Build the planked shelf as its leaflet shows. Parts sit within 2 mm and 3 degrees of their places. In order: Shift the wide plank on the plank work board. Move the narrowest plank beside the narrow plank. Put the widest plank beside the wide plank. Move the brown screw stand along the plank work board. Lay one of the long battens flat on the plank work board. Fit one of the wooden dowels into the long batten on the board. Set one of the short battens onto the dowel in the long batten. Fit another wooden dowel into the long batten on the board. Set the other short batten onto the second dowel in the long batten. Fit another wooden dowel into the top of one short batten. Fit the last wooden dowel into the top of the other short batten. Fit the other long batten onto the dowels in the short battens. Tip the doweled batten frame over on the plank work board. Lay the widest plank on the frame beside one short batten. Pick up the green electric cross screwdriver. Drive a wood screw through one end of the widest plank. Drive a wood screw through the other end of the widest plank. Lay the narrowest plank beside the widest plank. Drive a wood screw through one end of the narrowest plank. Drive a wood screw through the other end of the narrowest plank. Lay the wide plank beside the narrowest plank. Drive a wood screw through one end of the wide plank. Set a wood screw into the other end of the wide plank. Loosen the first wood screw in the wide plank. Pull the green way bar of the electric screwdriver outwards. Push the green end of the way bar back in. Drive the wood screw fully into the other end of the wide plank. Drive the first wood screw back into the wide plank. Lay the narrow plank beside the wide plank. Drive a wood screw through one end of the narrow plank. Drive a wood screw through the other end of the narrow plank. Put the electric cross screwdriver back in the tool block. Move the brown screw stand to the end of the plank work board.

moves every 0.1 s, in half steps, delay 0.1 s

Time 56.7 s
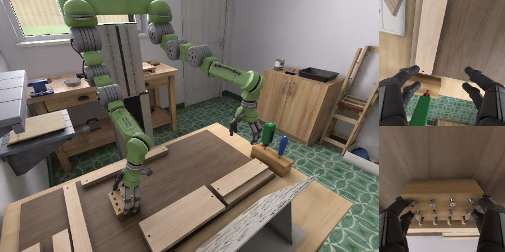C532 R434665378467591477558500418113t519436647i518565647m482565647r482436648e411583452 L563625433500600500427500568088t518552647i518448647m482448647r482552647e513548491

hold
R497496502
hold
hold
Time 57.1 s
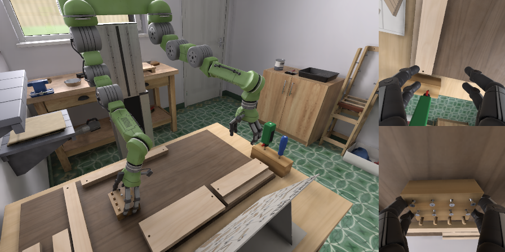C532 R434665378467591477558500418113t519436647i518565646m482565647r482436648e411582452 L563625433500600500427500568088t518552647i518448647m482448647r482552647e513548491

hold
R499498503t500526502i500458501m500458501r500540501
Rt500499500i500500501m500500501r500500501
Ri500501500m500501500r500499500
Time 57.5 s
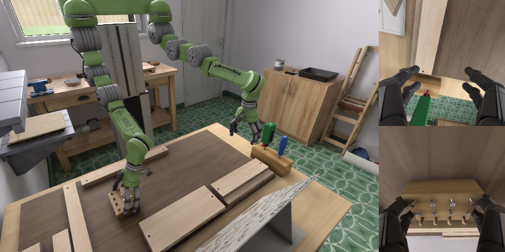C532 R434665378467591477558500418114t519436647i518565647m482565647r482436647e411583452 L563625433500600500427500568088t518552647i518448647m482448647r482552647e513548491

Rt500499500i500501500m500501500r500499500
Rt500499500i500500501m500501500r500499500
Rt500498501i500501501m500501501r500498501
Rt500494500i500505500m500505500r500494500
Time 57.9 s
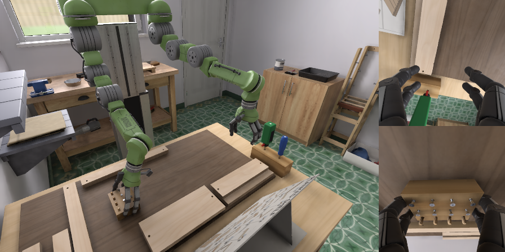C532 R434665378467591477558500418120t519433646i518569646m482568646r482433647e411583452 L563625433500600500427500568088t518552647i518448647m482448647r482552647e513548491

Rt500494500i500505500m500504500
Rr500497499
Rt500499500i500500501
Rt500501500i500498500
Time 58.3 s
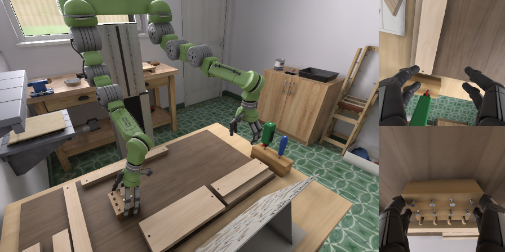C532 R434665378467591477558500418126t519426647i518575646m482573646r482428647e411582452 L563625433500600500427500568088t518552647i518448647m482448647r482552647e513548491

hold
Ri500498500
hold
hold
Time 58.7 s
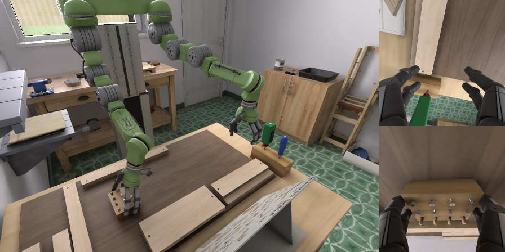C532 R434665378467591477558500418126t519427647i518573646m482573646r482428647e411582452 L563625433500600500427500568088t518552647i518448647m482448647r482552647e513548491

hold
hold
hold
hold
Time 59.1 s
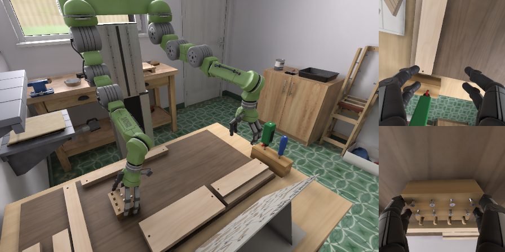C532 R434665378467591477558500418126t519427647i518573646m482573646r482427647e411582452 L563625433500600500427500568088t518552647i518448647m482448647r482552647e513548491

hold
hold
hold
hold
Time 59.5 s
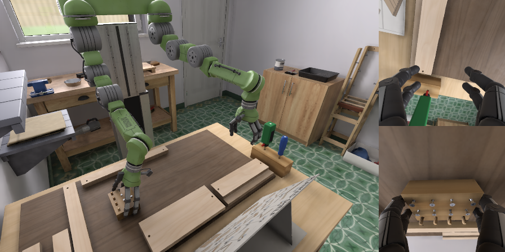C532 R434665378467591477558500418126t519427647i518573646m482573646r482427647e411582452 L563625433500600500427500568088t518552647i518448647m482448647r482552647e513548491

hold
hold
R497476502t500501500i500498500m500499500r500501500
R496452500500498500500t500507500i500493500m500493500r500506500
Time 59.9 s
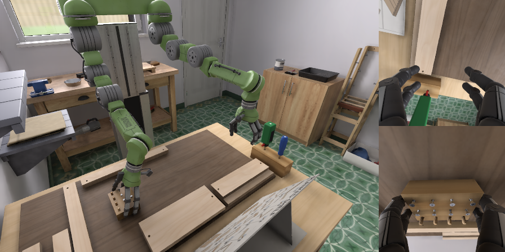C532 R434665378467591477558500418126t519427647i518573646m482573646r482427647e411582452 L563625433500600500427500568088t518552647i518448647m482448647r482552647e513548491

R485430495502486496500t500512500i500499500m500488500r500512500
R471426489504472495500t500511500i500502500m500488500r500511500
R442440475506454494500t500508500m500489500r500511500
R416462462506442494500t500506500m500489500r500511500
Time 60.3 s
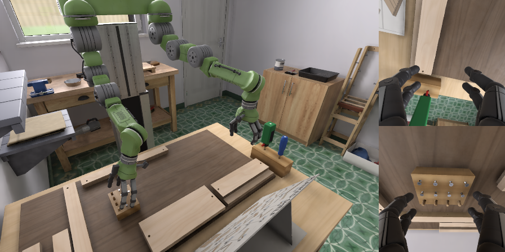C532 R431653376471592475565500424116t519438647i518571646m482561647r482439647e407581456 L563626433500600500427500568088t518552647i518448647m482448647r482552647e513548491

R403486459504434495500t500505500m500488500r500511500
R404502460502432496500t500505500m500489500r500511500
R415516468502432499500t500505500m500489500r500511500
R427526473500432500500t500506500m500495500r500504500
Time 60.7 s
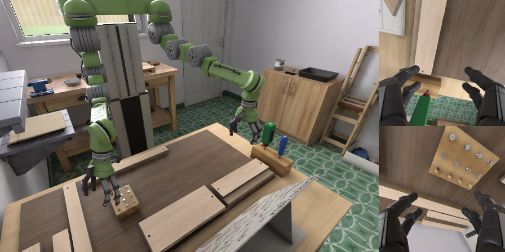C532 R414649368487594469591499459110t519446647i518572647m482548647r482452647e394585460 L563625433500600500427500568088t518552647i518448647m482448647r482552647e513548491

R441532481497432499500t500506500m500495500r500504500
R451530487496432500500t500506500r500503500
R461524492494434501500t500506500m500498500
R468518495494434501500t500506500
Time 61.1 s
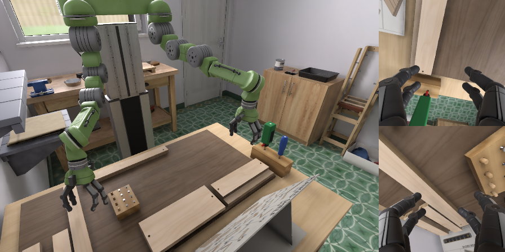C532 R402655363504594466600498506103t519453647i518572647m482541647r482458647e386589461 L563625433500600500427500568088t518552647i518448647m482448647r482552647e513548491

R471512498493440499500t500498500i500492502m500493499r500507499
R471506498493448499500t500513499i500467505m500471494r500529494
R470502496495460499500t500498500i500497500m500501500r500499500
R471500494495472499500t500498500i500500497
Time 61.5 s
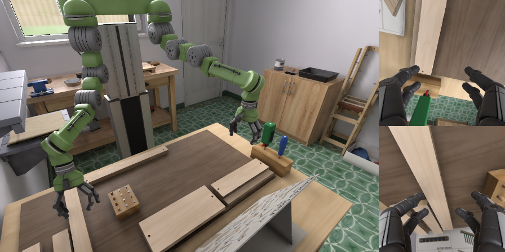C532 R396658362518592466589499546086t519459647i518561649m482531645r482469646e381591461 L563625433500600500427500568088t518552647i518448647m482448647r482552647e513548491

R480500497497486499500t500497500i500502496
Ri500494498
R499498503i500490499
Rt500501500i500489500
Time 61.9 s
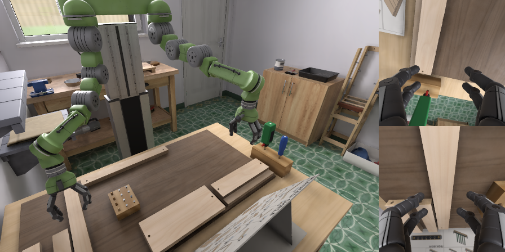C532 R392658361523591467582500557081t519459647i518556647m482539647r482461647e379591459 L563625433500600500427500568088t518552647i518448647m482448647r482552647e513548491

Ri500488500
Rt500513498i500483499m500483497r500518497
Rt500528493i500465493m500463489r500538489
Rt500497500i500499500m500504500r500496500
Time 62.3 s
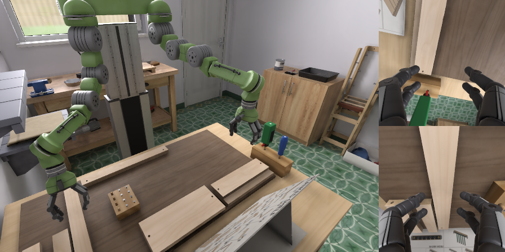C532 R392658361523592467582500557062t518463646i518541646m482536646r482464646e379591459 L563625433500600500427500568088t518552647i518448647m482448647r482552647e513548491

Rm500517503
hold
hold
hold
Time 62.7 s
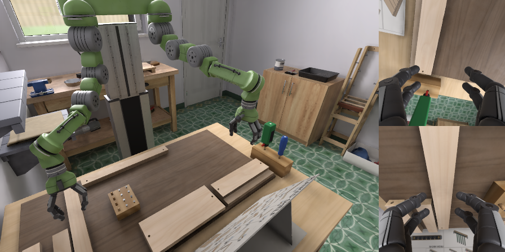C532 R392658361523592467582500557060t518461646i518538646m482537646r482463646e379591459 L563625433500600500427500568088t518552647i518448647m482448647r482552647e513548491

R502514503
R502532503497498499500
R501540502
R500532500
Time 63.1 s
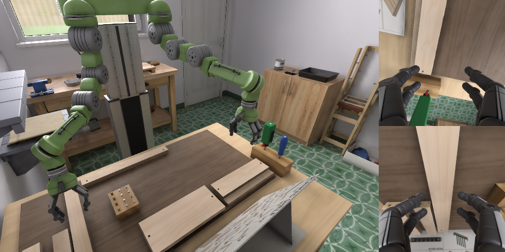C532 R393662361523591467582500557064t518460646i518539646m482539646r482460646e379592459 L563625433500600500427500568088t518552647i518448647m482448647r482552647e513548491

R499518503
R500506504
hold
hold
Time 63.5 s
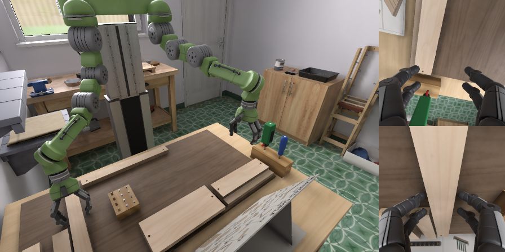C532 R393666361524591466582500558064t518460646i518540646m482539646r482460646e379593458 L563625433500600500427500568088t518552647i518448647m482448647r482552647e513548491

Rt500505500i500495500m500495500r500505500
hold
Rt500505500m500495500r500505500
Rt500505500i500495500m500495500r500505500
Rt500505500i500495500m500495500r500505500
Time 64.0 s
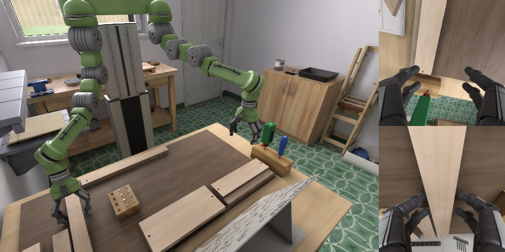C532 R393666361524591466582500558056t518465647i518537646m482535646r482465646e379593459 L563625433500600500427500568088t518552647i518448647m482448647r482552647e513548491

Rt500505500i500495500m500495500r500505500
Rt499500500i500495500m500495500r500505500
Rt500499500i500495500m500495500r500505500
Ri500495500m500501500r500505500
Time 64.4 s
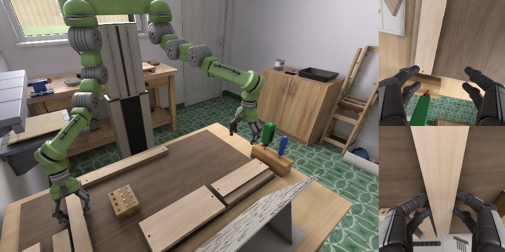C532 R393666361524591466582500558047t518469647i518532646m482530647r482470647e379593458 L563625433500600500427500568088t518552647i518448647m482448647r482552647e513548491

Rt500501500i500499500m500499500r500501500
Rt500507499i500492499m500490498r500509498
Ri500491498
Rr500509498
Rt500506498i500491498r500509498
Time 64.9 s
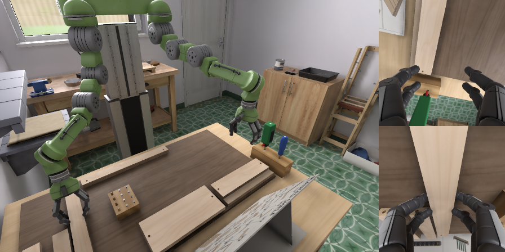C532 R393666361524591466582500558044t518470647i518530646m482528646r482472646e379593459 L563625433500600500427500568088t518552647i518448647m482448647r482552647e513548491

Rt500508498i500490498m500490498r500511498
Ri500488497m500489497r500512497
Rt500509498i500487497m500487497r500513497
R498488501t500510497i500485496m500486496r500514496
R499468503
R515444505500500504500t500513497i500481495m500486497r500514497
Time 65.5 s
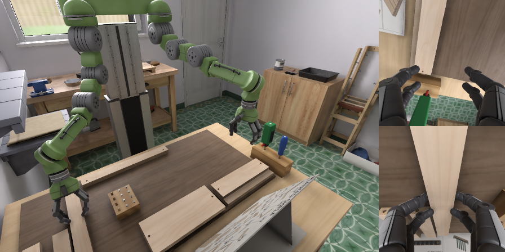C532 R392666362524591466582500558043t518470646i518530646m482525646r482475646e379593459 L563625433500600500427500568088t518552647i518448647m482448647r482552647e513548491

R540428518499498507500t500514497i500480495m500485496r500516496
R570430534500494512500t500515496i500479494m500483495r500517495
R592442544499490514500t500516496i500477493m500482494r500518494
R604452549500486516500t500517495i500476492m500481493r500520493
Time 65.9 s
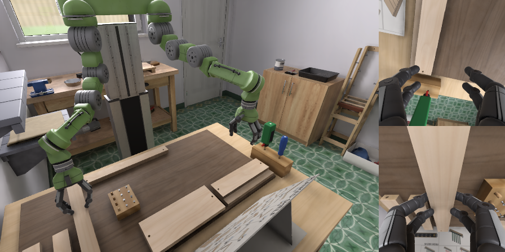C532 R399654365520592466581504559042t518471646i518529646m482525646r482475646e382591463 L563625433501600500427500568088t518552647i518448647m482448647r482552647e513548491

R608458551502482515500i500475492m500479493r500521493
R606462552502478512500t500518494i500473491m500478492r500522492
R604468553503474510500t500519494i500472491m500477491r500523491
R604468553504470507500t500520493i500471490m500475490r500525490
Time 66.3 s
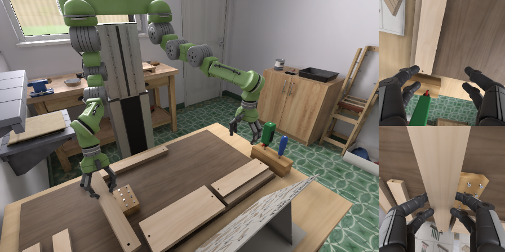C532 R421646375513594469573512568042t518471646i518529646m482525646r482475646e389589468 L563625433500600500427500568088t518552647i518448647m482448647r482552647e513548491

R606470557505464504500t500520494i500468488m500475490r500528489
R605474560506458503500i500466487m500474490r500530488
R606478561507452501500t499520494i500464486m500474489r500532487
R606488561509446500500t499515495i500454481m500491496
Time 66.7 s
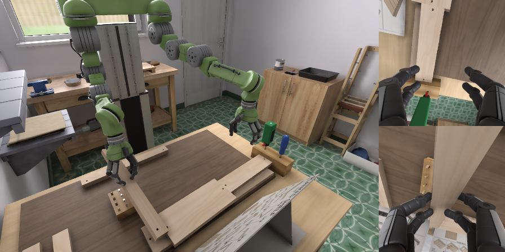C532 R442640385514595473556514581043t519477645i518536648m482506640r482474646e395587469 L563625433501600500427500568088t518552647i518448647m482448647r482552647e513548491

R606496561511438499500i500452480r500528488
R605502560511434496500t499523492i500455480m500495498r500515492
R602508557510434494500t500528490i500463484m500493497r500515492
R597514557508434491500t500530489i500466486m500491496r500516491
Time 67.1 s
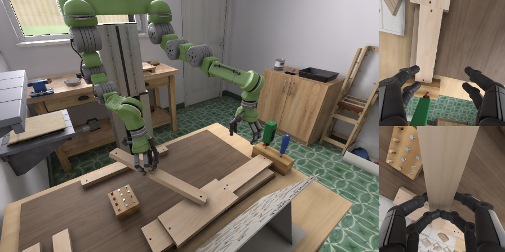C532 R464639398523596486521510597042t518469647i518527645m482502638r482492641e402585468 L563625433500600500427500568088t518552647i518448647m482448647r482552647e513548491

R594522557507432489500i500465485m500490496r500517491
R589534555509432488500t500531488i500463484m500489495r500518490
R588544553508434486500t500532487i500462482m500488494r500519488
R578556548509442488500i500461481r500520487
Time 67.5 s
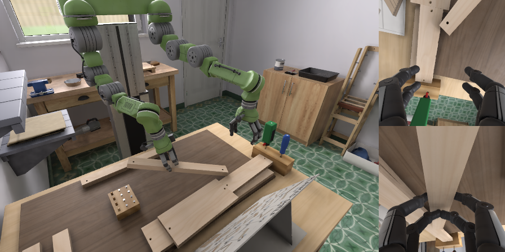C532 R484644410531595504475504597042t518470647i518527646m482502638r482492641e411584463 L563625433501600500427500568088t518552647i518448647m482448647r482552647e513548491

R568562542511452487500t500533487i500459481m500487493r500521487
R548564528510468490500t500533486i500458480m500486492r500522486
R524562514t500534485i500457478m500485491r500523485
R506550506501496497500
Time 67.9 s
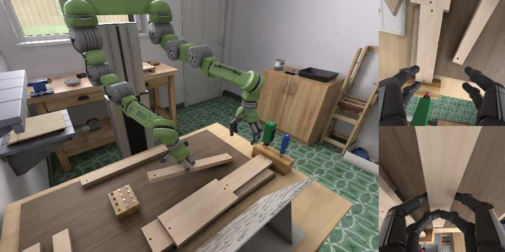C532 R499657419534591523444500583041t518470646i518527646m482502638r482492641e422581456 L563626433500600500427500568088t518552647i518448647m482448647r482552647e513548491

R495538503t500536485i500455477m500483490r500524484
R493520499t500536484i500454476m500482489r500525483
R493510499t500537484i500453475m500481489r500526482
Rt501537483i500452474m500480488r500527481
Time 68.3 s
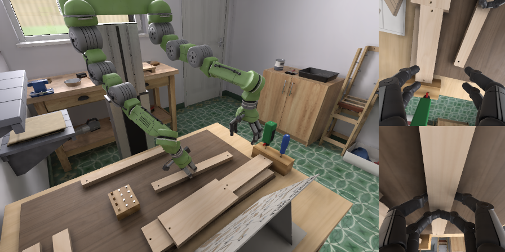C532 R500665420534591524442500581041t518471646i518528646m482502637r482493641e425581454 L563625433500600500427500568088t518552647i518448647m482448647r482552647e513548491

Rt501538482i500451473m500480487r500528480
Rt500539481i500451472m500479486r500529479
R497498499500500500500t500540481i500450471m500478486
Ri500449470m500477485r500530478
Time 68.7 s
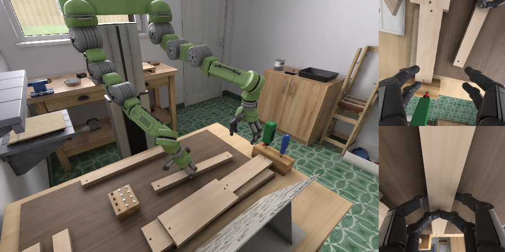C532 R500665420534591524442500581041t518471646i518528646m482502637r482493641e425581454 L563625433500600500427500568088t518552647i518448647m482448647r482552647e513548491

R497498502t500541480i500448469m500476484r500531477
Rt500541479i500447468m500476483r500532476
Rt500542478i500447467m500475482r500533475
R497496502t500543478i500446466r500533474
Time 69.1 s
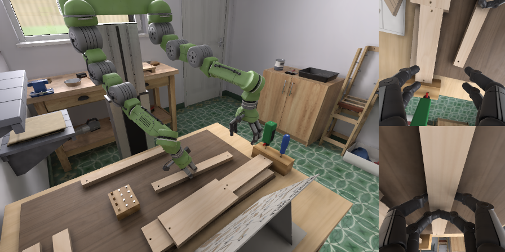C532 R501665419534591524442500581041t518471646i518528646m482502637r482493641e425581454 L563626433500600500427500568088t518552647i518448647m482448647r482552647e513548491

Rt500543477i500445464m500474480r500533473
Rt501544476i500445463m500474479r500533472
Ri500444463
Rt501537483i500452473m500480484r500527479
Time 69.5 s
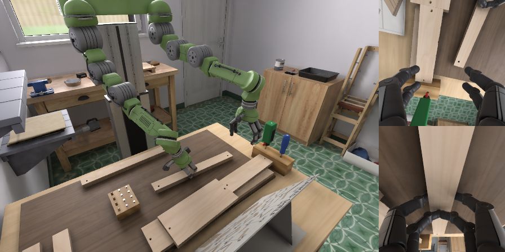C532 R500665419534591524442500581041t518471646i518528646m482502637r482493641e425581454 L563626433500600500427500568088t518552647i518448647m482448647r482552647e513548491

Rt499515496i500479494m500494495r500509494
Rt499500500i500500501m500504500r500496501
Rt499499500i500501500m500505501r500494501
Rt500498500m500505501r500494501
